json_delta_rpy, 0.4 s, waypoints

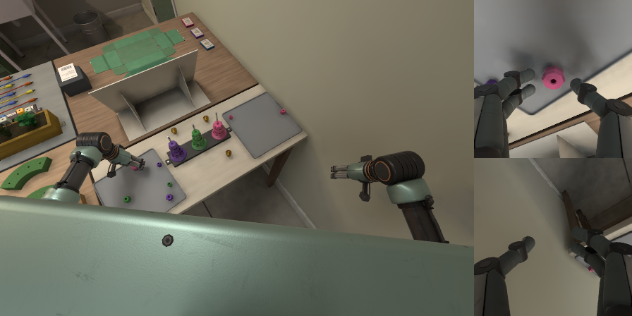R 401 -339 171, 30 0 -95, 0 100 0, 48, tips 0 -33 146, 12 32 146, -12 32 147. L 409 482 40, 12 -1 -99, 2 100 0, 46, tips 0 32 146, 12 -31 147, -12 -31 147. Base. Camera 113 7 815, 44 5 -90, 10 -99 0

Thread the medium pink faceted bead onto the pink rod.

{"right": {"position": {"x": 0.3, "y": 0.1, "z": 0.0}, "rotation": {"roll": 0.1, "pitch": 0.0, "yaw": 0.0}, "thumb": {"thumb_x": 0.0, "thumb_y": 0.3, "thumb_z": 0.1}, "index": {"index_x": 0.0, "index_y": 0.1, "index_z": -0.1}, "middle": {"middle_x": 0.0, "middle_y": -0.1, "middle_z": 0.0}}, "left": {"position": {"x": 0.5, "y": 0.7, "z": -15.3}, "rotation": {"roll": 0.1, "pitch": -0.1, "yaw": 0.0}, "grip": 0.23, "thumb": {"thumb_x": 0.0, "thumb_y": -9.3, "thumb_z": 0.0}, "index": {"index_x": 0.0, "index_y": 9.0, "index_z": 0.0}, "middle": {"middle_x": 0.0, "middle_y": 9.3, "middle_z": 0.0}}}
